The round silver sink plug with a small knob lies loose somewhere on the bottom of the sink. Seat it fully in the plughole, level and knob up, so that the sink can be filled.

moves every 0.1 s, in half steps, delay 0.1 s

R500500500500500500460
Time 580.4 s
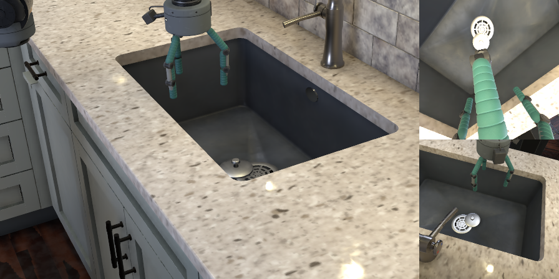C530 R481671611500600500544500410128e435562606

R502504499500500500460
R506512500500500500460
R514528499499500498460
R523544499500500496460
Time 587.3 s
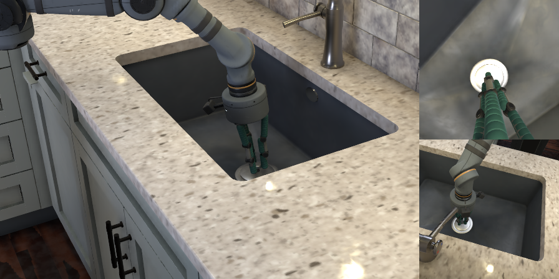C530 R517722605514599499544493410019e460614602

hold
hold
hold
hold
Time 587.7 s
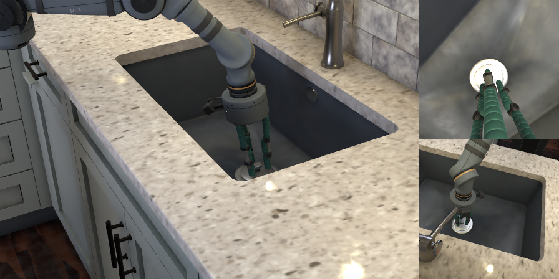C530 R517723604514599499544493410038e460614602

R498498501
R496490501
R494478500500500500540
R488460496500500500540
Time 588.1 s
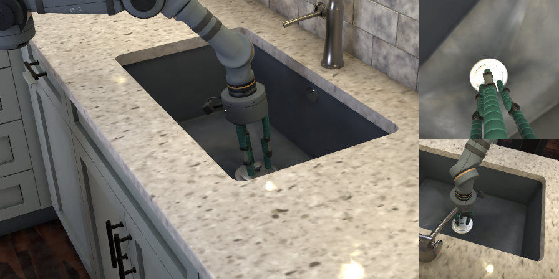C530 R517722605514599499544493410038e460613602

R480444493501500497540
R475428490502500495540
R470418490505500492540
R468416489506500489540
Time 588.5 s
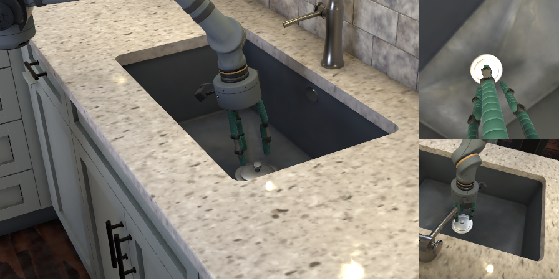C530 R513710603517599500544493410063e457597601

R468416484506500489540
R472424487503500492540
R475438490503500497538
R483458494
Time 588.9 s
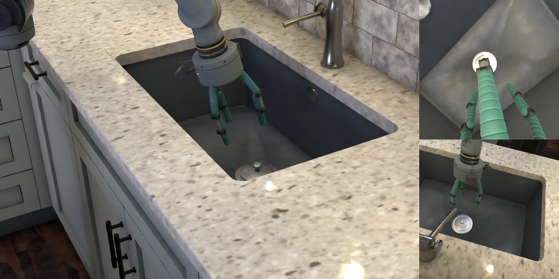C530 R506692600526596504543492410099e448577597

R490474495
R495488498
hold
hold
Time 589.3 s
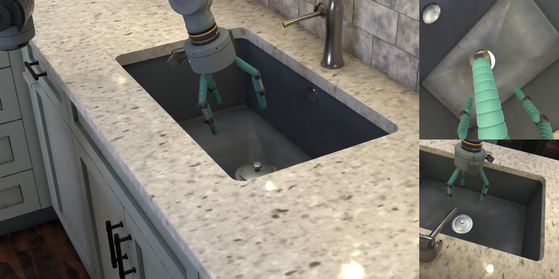C530 R504685600526596505543493410128e444571596

R500502500
hold
hold
hold
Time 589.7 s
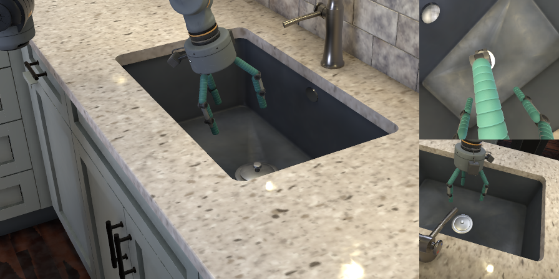C530 R504685600526596505543493410128e444571596

hold
hold
hold
hold
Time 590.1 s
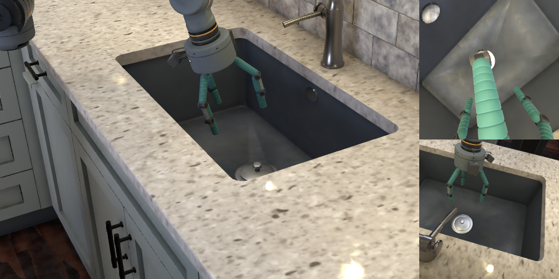C530 R504685600526596505543493410128e444571596

hold
hold
hold
hold
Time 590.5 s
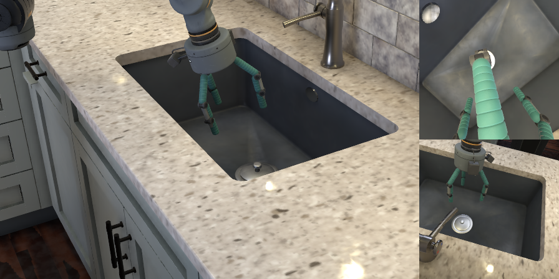C530 R504685600526596505543493410128e444571596

done
